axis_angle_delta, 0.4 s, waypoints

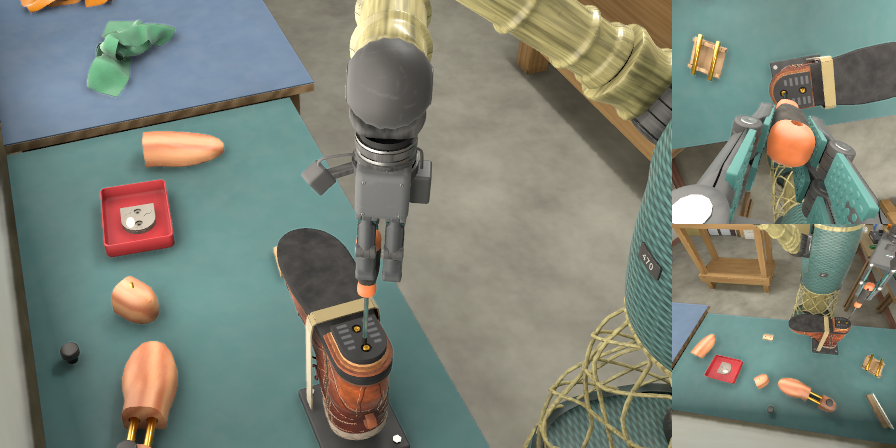R 661 130 385, 0 0 -100, -31 -95 0, 29. Camera 854 807 1078, -15 -72 -68, -98 21 0

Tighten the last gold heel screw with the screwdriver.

position: 0.1 -1.0 -0.1; rotation: 0.00 0.00 1.00 48.4; gripper: 0.0
